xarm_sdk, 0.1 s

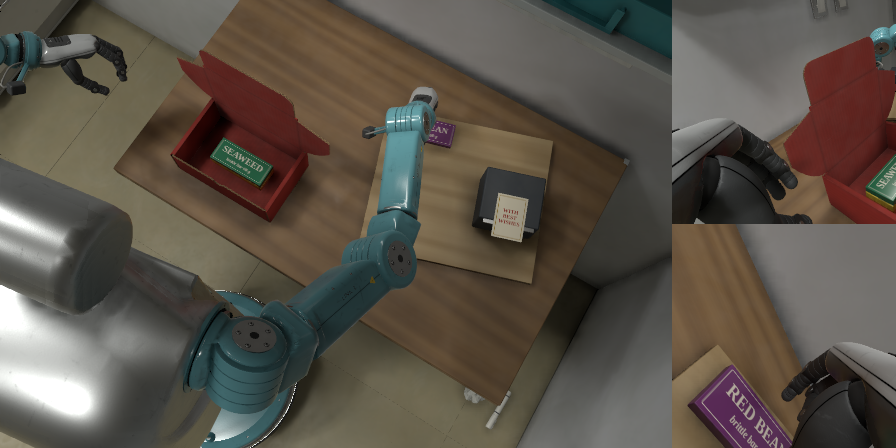R 642 -316 53, 3 -25 -97, 99 14 -1, 45, tips 15 6 125, 15 87 126, 6 44 74. L 420 253 212, -5 -47 -88, -87 46 -20, 26, tips 15 -26 124, 21 -67 125, 4 -67 125. Base. Camera 34 -368 1328, 25 11 -96, 38 -92 0
right.set_servo_cartesian([641.7, -315.7, 53.4, -179.7, 14.7, 98.0])
right.set_gripper_position(396)
right.move_thumb(15.2, 5.9, 124.6)
right.move_index(15.1, 87.4, 125.6)
right.move_middle(6.4, 43.7, 74.0)
left.set_servo_cartesian([420.0, 252.7, 212.3, -167.5, -25.6, -123.1])
left.set_gripper_position(229)
left.move_thumb(15.2, -26.4, 124.3)
left.move_index(21.1, -67.3, 125.4)
left.move_middle(4.2, -67.3, 125.1)
base.move(0.0, 0.0, 0.0)

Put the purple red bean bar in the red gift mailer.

right.set_servo_cartesian([641.9, -315.8, 36.4, -179.8, 14.8, 98.0])
right.set_gripper_position(367)
right.move_thumb(15.2, 9.9, 124.6)
right.move_index(15.1, 82.4, 125.6)
right.move_middle(6.4, 43.7, 74.1)
left.set_servo_cartesian([420.1, 252.8, 212.2, -167.5, -25.6, -123.2])
left.set_gripper_position(231)
left.move_thumb(15.3, -25.9, 124.4)
left.move_index(21.0, -67.3, 125.4)
left.move_middle(4.2, -66.7, 125.4)
base.move(-0.2, -0.1, 0.0)
